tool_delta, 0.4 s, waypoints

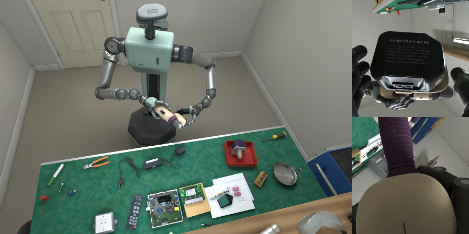R 26 999 705, 88 20 -42, 44 -66 61, 39, tips 0 -34 144, 23 16 145, 0 22 147, -23 29 146. L 145 1140 760, -77 4 -64, 62 -22 -76, 112, tips 0 66 144, 23 -65 147, 0 -64 147, -23 -64 147. Camera 2083, 7 83 56, 100 -9 0

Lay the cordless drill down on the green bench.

R483492490501503492485t500549474i500476488m500472488r500471490 L493513478501501500470t500485501i500516500m500515500r500515500
